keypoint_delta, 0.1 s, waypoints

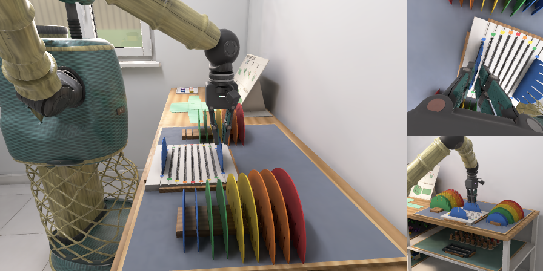R 45 257 629, 0 100 0, -100 0 -6, 13. Camera 364, 0 38 93, 100 1 0

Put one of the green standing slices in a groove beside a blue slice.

R495465517500501498500501498
